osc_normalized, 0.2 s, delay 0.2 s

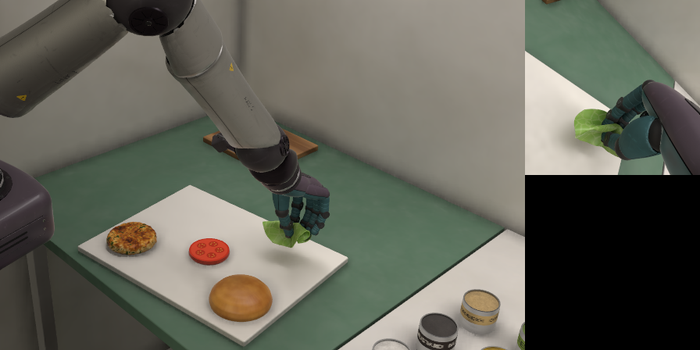R 483 -284 937, 0 0 -100, 100 -8 0, 1, tips 15 40 124, 21 55 126, 4 55 125, -13 50 122, -27 52 109. Base. Camera -470 -823 1653, 74 47 -49, 55 -83 4

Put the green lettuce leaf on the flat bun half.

[0.173, 0.200, 0.042, -0.001, -0.012, 0.006, 0.98, -0.003, -0.007, 0.000, 0.000, 0.000, 0.000, 0.000, 0.000, 0.000, 0.000, 0.000, 0.000, 0.000, 0.000, 0.000, 0.000, 0.000, 0.000]
